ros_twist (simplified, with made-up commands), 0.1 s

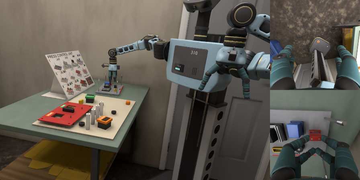R 110 -707 859, -5 0 -100, -63 -78 3, 23, tips 19 -18 130, 19 21 131, -19 7 126, -19 -5 126. L 301 299 1092, 0 0 -100, 48 -88 0, 112, tips 19 66 131, 19 -66 131, -19 -66 131, -19 66 131. Base. Camera 896 601 1237, -59 -76 -28, -80 59 9

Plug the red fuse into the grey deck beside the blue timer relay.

right_twist: {linear: {x: 0.000, y: -0.002, z: -0.022}, angular: {x: 0.00, y: 0.00, z: 0.00}}
right_gripper: {position: 0.008}
right_thumb: {thumb_x: 0.000, thumb_y: 0.000, thumb_z: 0.000}
right_index: {index_x: 0.000, index_y: 0.000, index_z: 0.000}
right_middle: {middle_x: 0.000, middle_y: 0.000, middle_z: 0.000}
right_ring: {ring_x: 0.000, ring_y: 0.000, ring_z: 0.000}
left_twist: {linear: {x: 0.000, y: 0.000, z: 0.000}, angular: {x: 0.00, y: 0.00, z: 0.00}}
left_gripper: {position: 0.112}
left_thumb: {thumb_x: 0.000, thumb_y: 0.000, thumb_z: 0.000}
left_index: {index_x: 0.000, index_y: 0.000, index_z: 0.000}
left_middle: {middle_x: 0.000, middle_y: 0.000, middle_z: 0.000}
left_ring: {ring_x: 0.000, ring_y: 0.000, ring_z: 0.000}
cmd_vel: {linear: {x: 0.000, y: 0.000}, angular: {z: 0.00}}
